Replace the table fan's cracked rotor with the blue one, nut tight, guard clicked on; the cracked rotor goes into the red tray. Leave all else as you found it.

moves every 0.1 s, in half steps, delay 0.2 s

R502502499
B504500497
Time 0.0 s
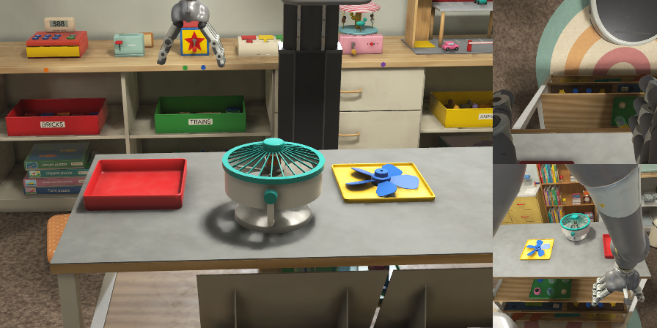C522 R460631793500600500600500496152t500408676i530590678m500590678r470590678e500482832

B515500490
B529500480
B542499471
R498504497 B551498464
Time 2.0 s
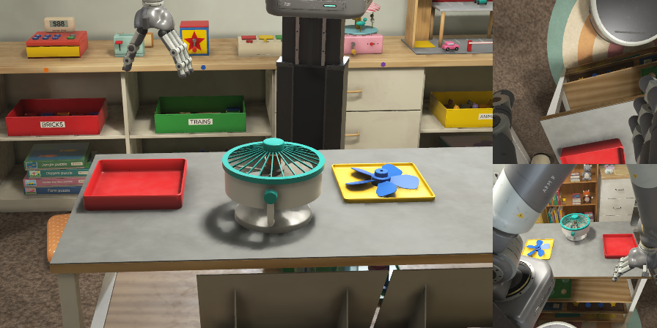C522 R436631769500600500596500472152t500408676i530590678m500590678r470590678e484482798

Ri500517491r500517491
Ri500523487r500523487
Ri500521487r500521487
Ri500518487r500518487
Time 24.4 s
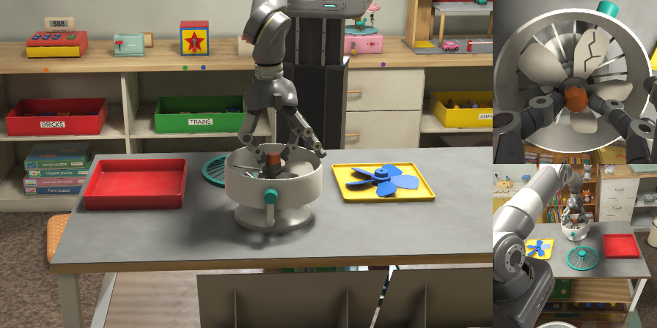C522 R514644627505600501597495523031t500472676i530595676m500527678r470602674e523538717

Ri500515490r500513490
R501502502500504500500i500512491r500509492
R500502500500524500500i500508493r500509492
R500502500500550500500r500505496
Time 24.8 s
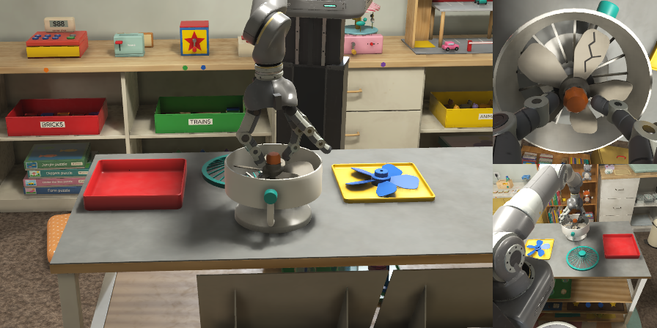C522 R514644627505600501597495523041t500467676i530616664m500531678r470616664e523538717

R501502502500574500500i500504496r500505496
R501500502500588500500i500505496r500504496
R501502502500594500500r500502498
R500502500500596500500r500502498
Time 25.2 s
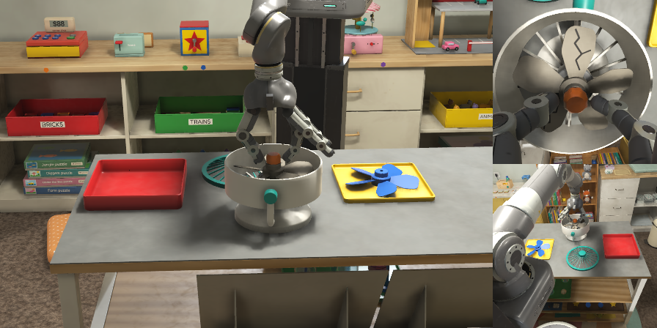C522 R514644627505600500599495487041t500467676i530620661m500531678r470623659e524536717

R500502500500596500500r500504496
R501502502500596500500
R501502502500598500500e537482499
R500500500498600501500
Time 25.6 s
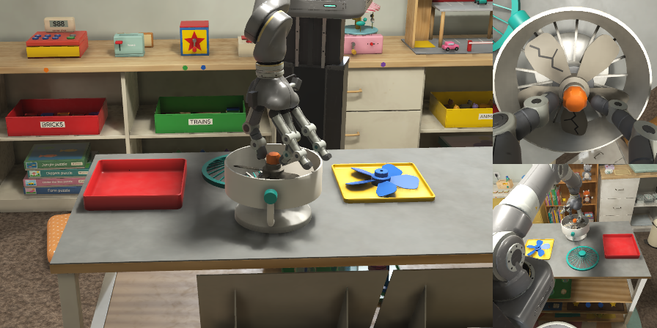C522 R514644627504600496565495424041t500467676i530625657m500531678r470622659e528532717

R502500499498600501500
R500502500500600500500
R500504500502600499500
R502504499500600500500
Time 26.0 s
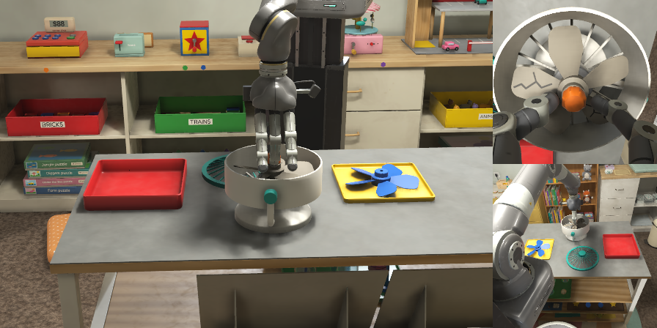C522 R514644627500600494503494400041t500467676i530625657m500531678r470622659e536530716

R502502499500600500500
R500500500500602500500
R498502501501600502500
R500502500500600500500
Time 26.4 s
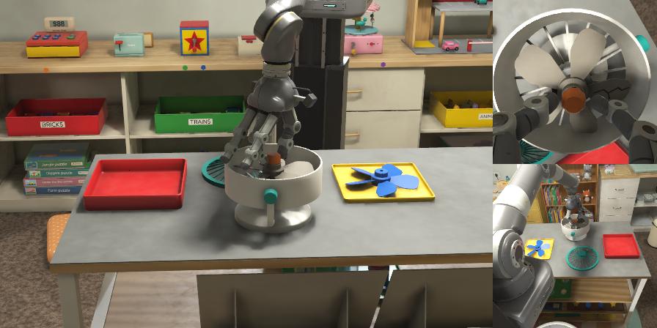C522 R514644627497600497425495434041t500467676i530625657m500531678r470622659e542533715

R502504499500600500500
R499502498500600500500
R499502498500600500500
R500502500500600500500
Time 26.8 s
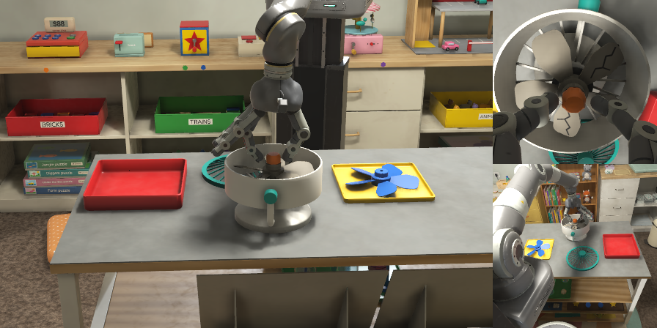C522 R514644627495600500400495506041t500467676i530625657m500531678r470622659e547538714

R500504500500600500500
R499502498500600500500
R499502498500600500500
R498502501500600500500
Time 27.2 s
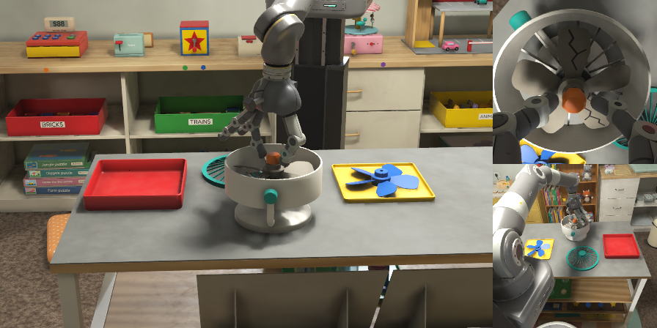C522 R514644627496600504427495568041t500467676i530625657m500531678r470622659e548544713

R498504501500588500500
R500502500500568500500
R500502500500542500500
hold
